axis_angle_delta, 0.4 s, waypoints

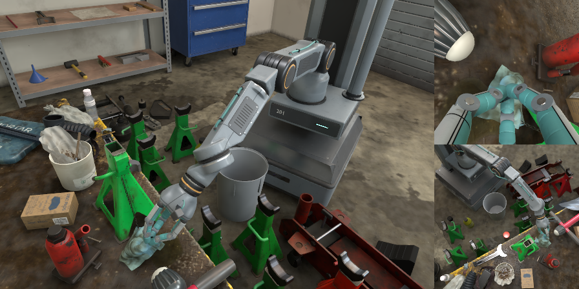R 910 -66 357, 67 -25 -70, -13 -97 22, 0, tips 0 -6 148, 7 2 149, -8 5 149. Camera 1205 296 980, -68 -43 -60, -56 83 4

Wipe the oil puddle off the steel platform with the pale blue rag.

position: 0.6 3.3 -4.8; rotation: -0.83 -0.54 -0.11 0.3; gripper: 0.1; thumb: 0.0 1.1 -0.6; index: -1.5 -0.7 -0.9; middle: 1.6 -1.1 -1.0
